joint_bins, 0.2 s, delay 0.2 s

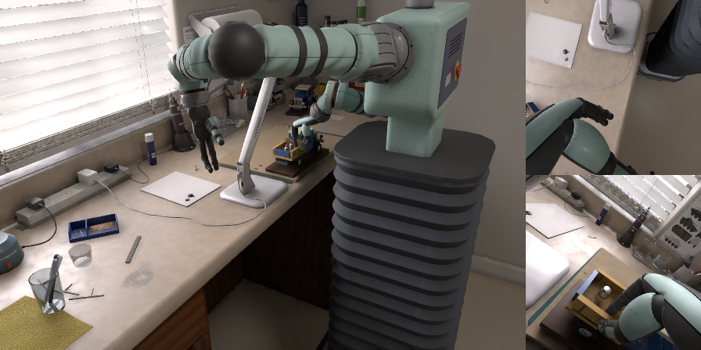R joints 21 24 -58 127 36 -119 118, 325 -38 86, 4 17 -98, 99 -14 1, 0, tips 13 30 104, 14 45 105, 6 37 52. L joints 68 89 -76 112 134 -114 45, 300 398 231, -71 41 -57, -49 29 82, 81, tips 13 10 103, 18 -89 104, 3 -90 105. Torso joints 408. Base. Camera -273 1112 612, 49 -76 -43, -85 -52 -4

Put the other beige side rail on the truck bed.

128 128 128 128 128 128 128 0 127 122 130 127 133 130 128 128 128 128 128 128 128 128 128 128 255 128 128 128 128 128 128 128 128 128 128 128 128 128
